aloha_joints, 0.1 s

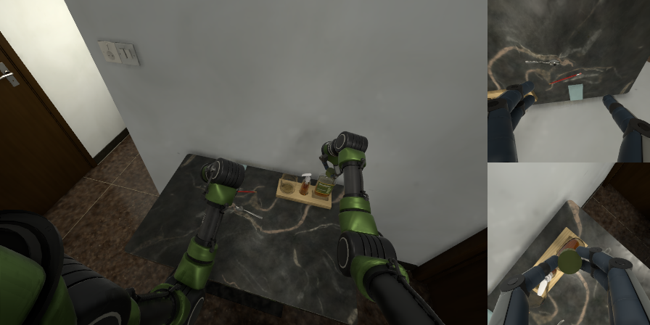R joints -5 43 62 15 -68 133, 790 -171 203, 15 -22 -96, -71 -71 5, 24, tips 0 -21 144, 12 19 146, -12 21 147. L joints -8 9 120 -44 -99 -106, 563 239 241, 37 1 -93, 20 97 10, 103, tips 0 61 145, 12 -59 147, -12 -59 147. Torso joints 627. Base. Camera 113 22 884, 66 19 -72, 27 -96 0
[-0.140, 0.158, 2.098, -0.773, -1.730, -1.856, 0.81, 0.000, 0.061, 0.145, 0.012, -0.059, 0.147, -0.012, -0.059, 0.147, -0.080, 0.753, 1.078, 0.259, -1.188, 2.314, 0.19, 0.000, -0.021, 0.144, 0.012, 0.019, 0.146, -0.012, 0.021, 0.147, 0.627, 0.000, 0.000, 0.000]

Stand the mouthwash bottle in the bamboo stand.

[-0.140, 0.158, 2.099, -0.773, -1.730, -1.856, 0.82, 0.000, 0.061, 0.145, 0.012, -0.059, 0.147, -0.012, -0.060, 0.147, -0.078, 0.742, 1.064, 0.276, -1.161, 2.286, 0.07, 0.000, 0.009, 0.129, 0.012, -0.007, 0.135, -0.012, -0.007, 0.135, 0.627, 0.000, 0.000, 0.000]
